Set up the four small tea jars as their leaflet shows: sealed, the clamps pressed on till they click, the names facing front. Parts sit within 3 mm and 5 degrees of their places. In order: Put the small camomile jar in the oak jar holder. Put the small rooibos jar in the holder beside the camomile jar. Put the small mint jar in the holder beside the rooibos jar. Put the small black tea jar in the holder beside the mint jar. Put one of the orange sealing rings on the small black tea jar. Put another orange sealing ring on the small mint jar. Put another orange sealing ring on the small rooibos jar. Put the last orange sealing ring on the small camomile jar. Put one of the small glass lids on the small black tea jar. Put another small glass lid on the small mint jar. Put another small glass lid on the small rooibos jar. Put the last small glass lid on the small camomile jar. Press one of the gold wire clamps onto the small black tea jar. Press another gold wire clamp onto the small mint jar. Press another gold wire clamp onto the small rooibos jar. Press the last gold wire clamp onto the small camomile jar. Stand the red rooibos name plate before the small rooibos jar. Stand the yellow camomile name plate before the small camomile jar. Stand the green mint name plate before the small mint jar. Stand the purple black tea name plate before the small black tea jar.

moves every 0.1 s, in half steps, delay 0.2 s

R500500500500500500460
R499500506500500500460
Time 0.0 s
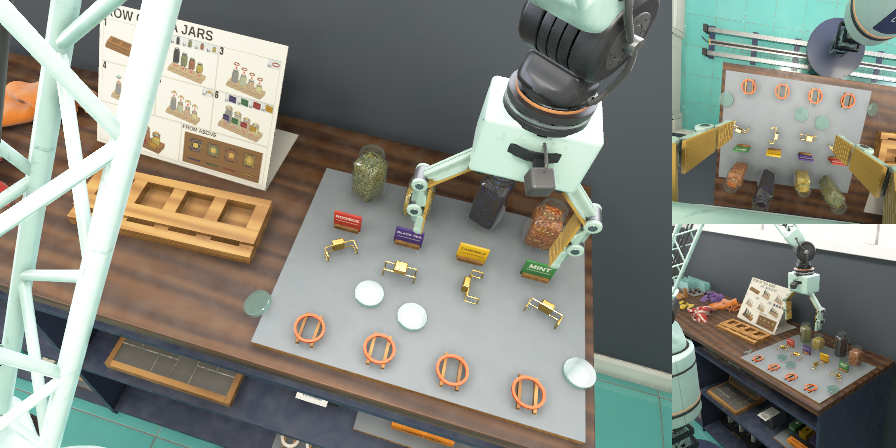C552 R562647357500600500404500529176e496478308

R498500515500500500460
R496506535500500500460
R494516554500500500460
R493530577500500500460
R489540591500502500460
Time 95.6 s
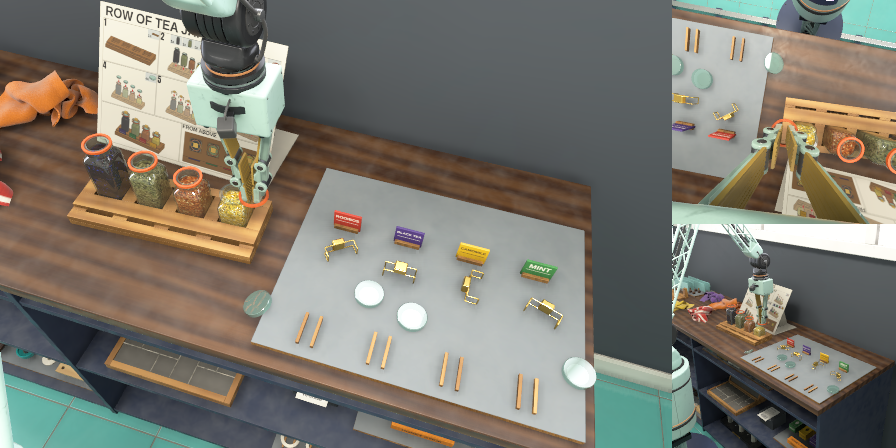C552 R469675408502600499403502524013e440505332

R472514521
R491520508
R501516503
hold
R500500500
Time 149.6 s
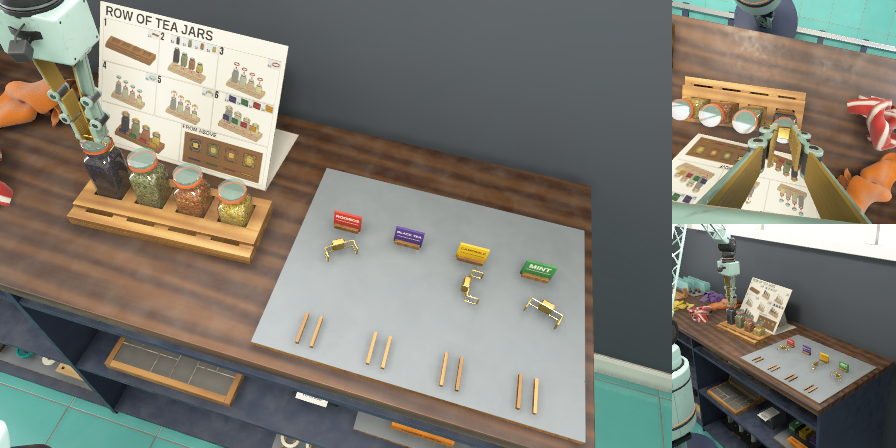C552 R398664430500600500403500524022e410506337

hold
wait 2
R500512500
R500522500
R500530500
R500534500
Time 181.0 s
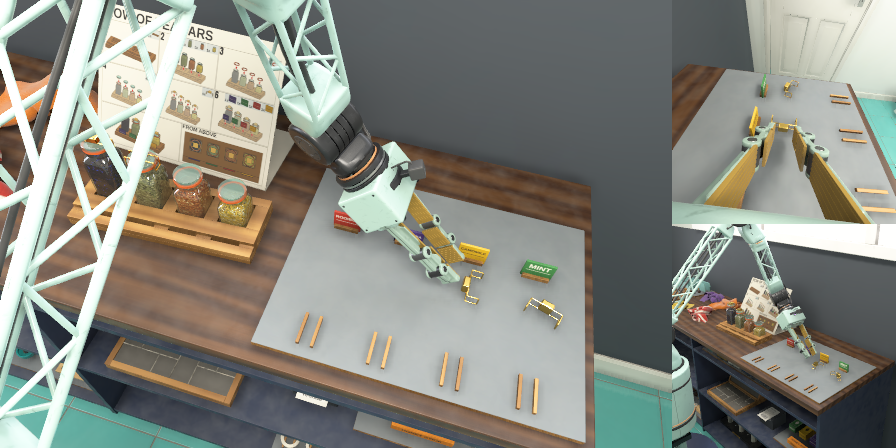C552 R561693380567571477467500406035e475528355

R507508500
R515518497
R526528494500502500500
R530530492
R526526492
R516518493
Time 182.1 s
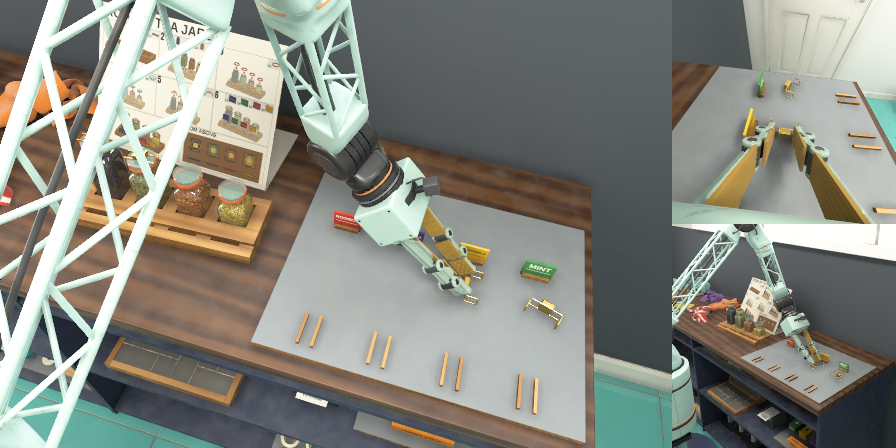C552 R568701378567571476466500406036e483534358

R500500500500500500479
hold
hold
hold
hold
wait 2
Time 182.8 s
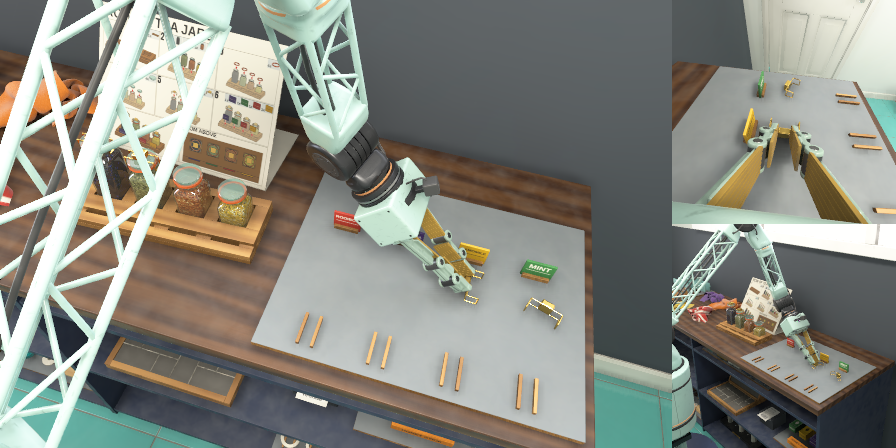C552 R568701378567571476466500406022e483534358

hold
R500490500
R501476498501502503500
R499458497511506513500
R501452498522512526500
R501460498526514531500
R502474501524512530500
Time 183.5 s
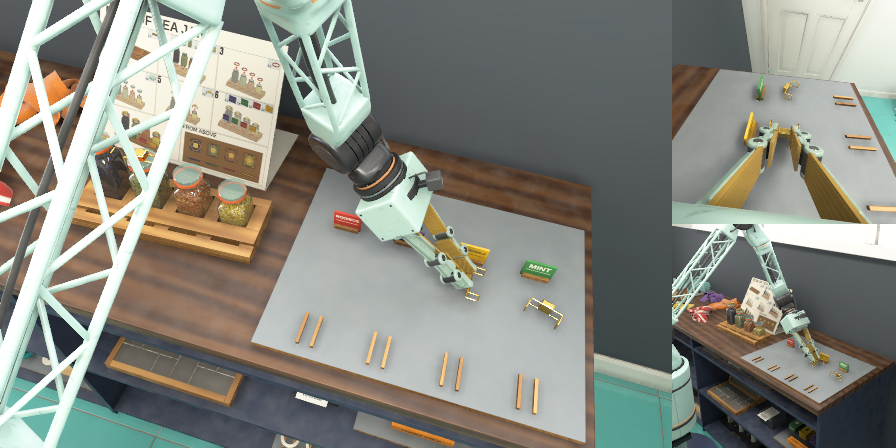C552 R568693377560577478462503408022e480526349

R502484501523510527500
R503484499523510527500
R504486500523510527500
R503484499522512526500
R503486499522512526500
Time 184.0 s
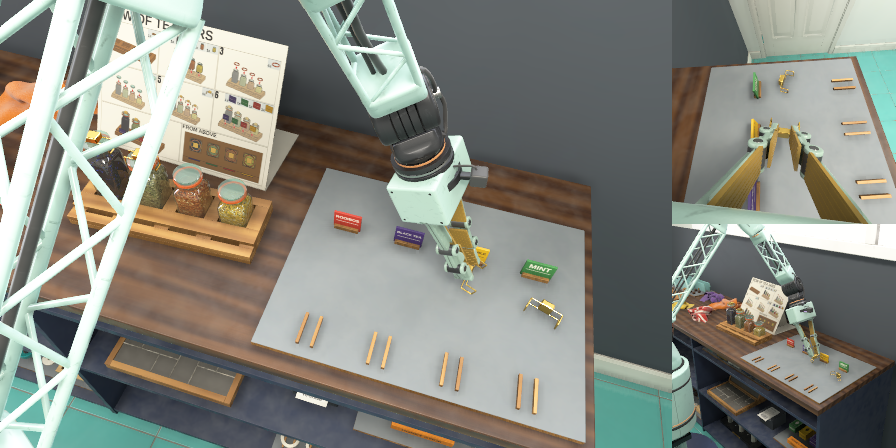C552 R568689377540591489452510413022e483519333

R504488498522510526500
R506486497523510527500
R506486494523512527500
R509490496523512527500
R510496494524510526500
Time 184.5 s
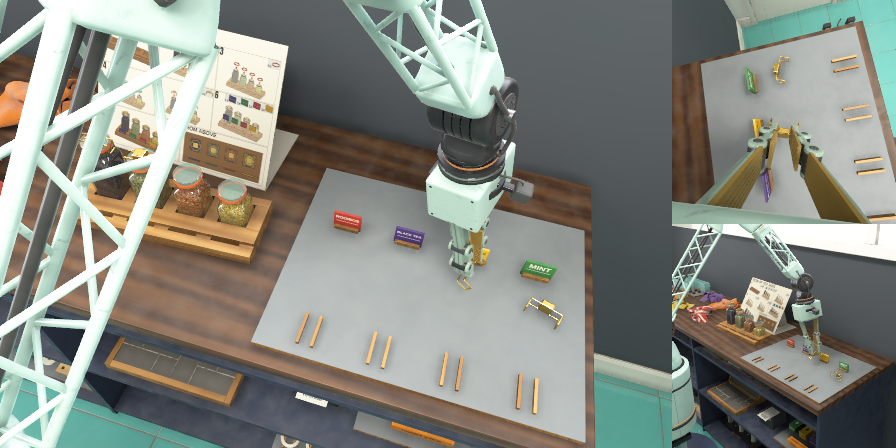C552 R569685377518598503441514421022e489518323

R511500493523510527500
R510504490527512529500
R515512490532516537500
R517518487540520546500
R520524486545522554500
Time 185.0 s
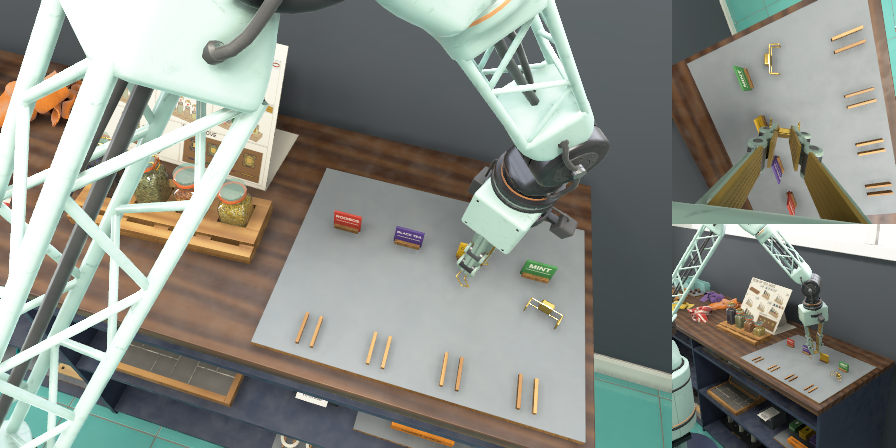C552 R571684375496597523430513430022e502522314

R522528485549524556500
R524532486544522548500
R522540485530514531500
R513542489516508516500
R506538494506504506500
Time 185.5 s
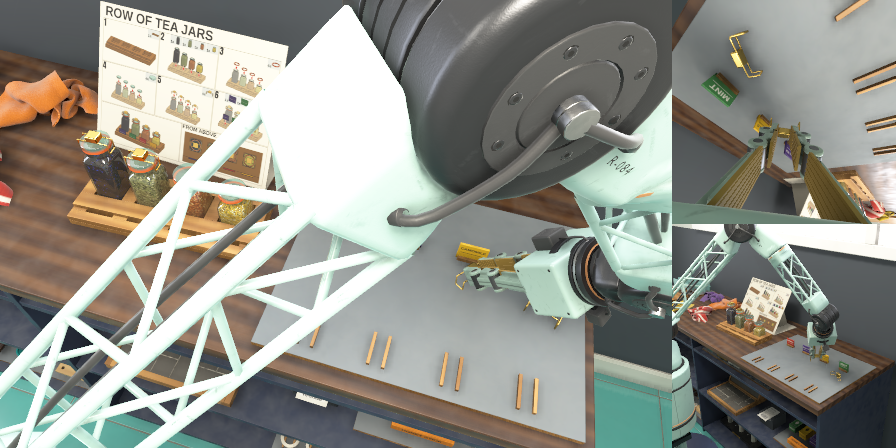C552 R577691371466575557415501448022e531542301

R501526498
R498512499
hold
hold
hold
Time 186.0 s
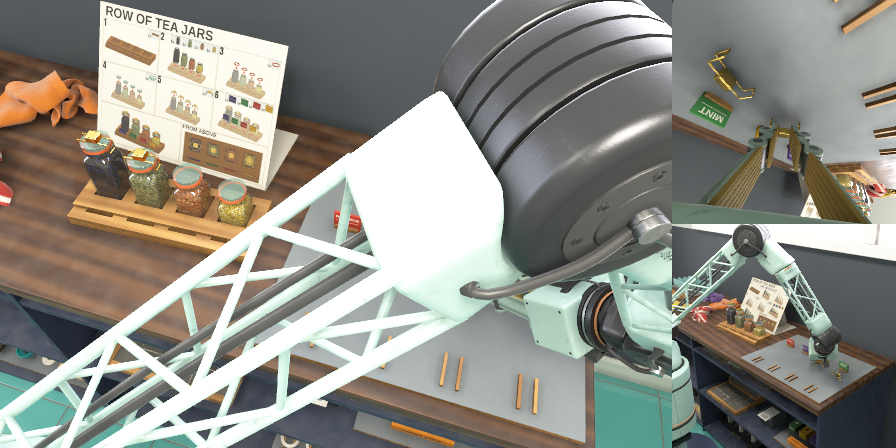C552 R578697370464570561414500450022e536546300

R500500500500500500513
hold
hold
hold
hold
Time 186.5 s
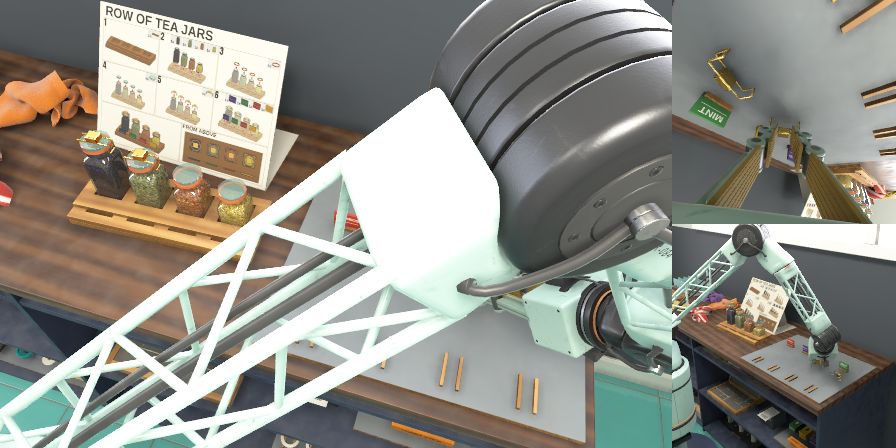C552 R578697370464571561414500450036e536546300

R500500500495500497500
R499498502490500494500
R496494507479500488500
R496494507469500482500
R492492509460498477500
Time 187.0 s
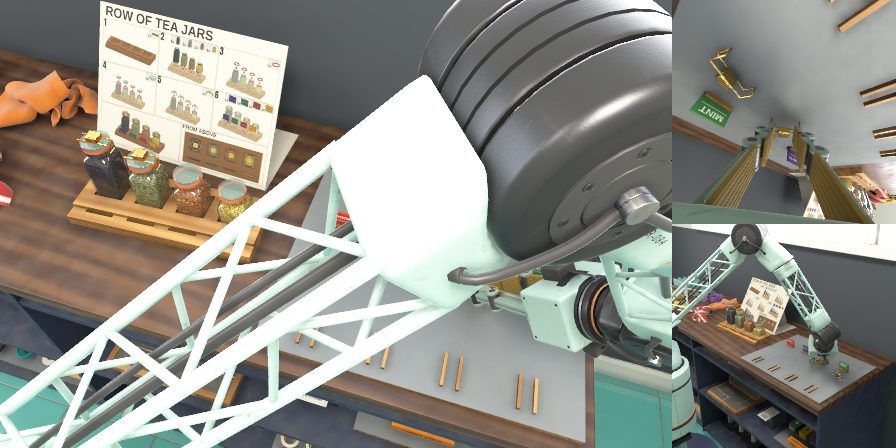C552 R578697371467576556413500450036e532543303

R492494509453498473500
R492496514450500471500
R494498515448500470500
R495500513454500471500
R496502511459500474500
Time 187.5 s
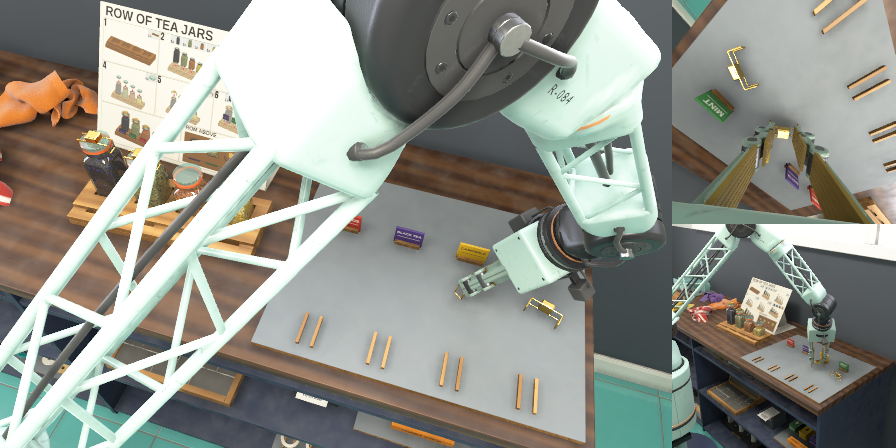C552 R576696373486596523414499450036e513531317

R498502508470500480500
R498504508479498488500
R499502502488498493500
R501500503495500497477
hold
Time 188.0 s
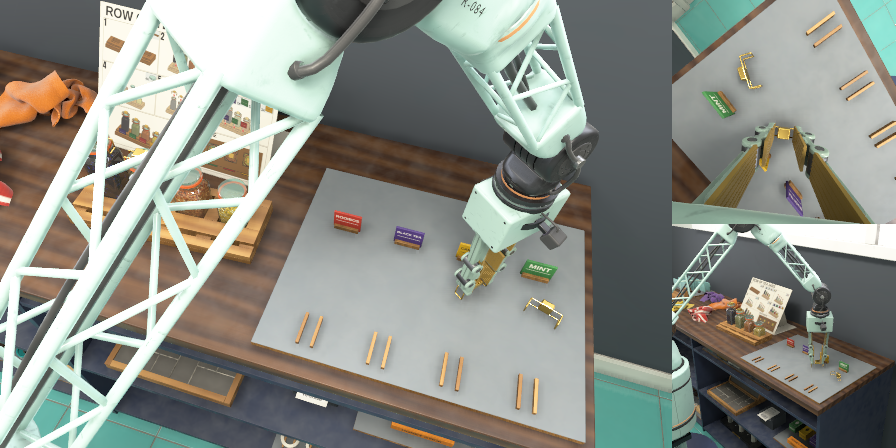C552 R575697375500600500414500449036e505530328

hold
hold
hold
hold
hold
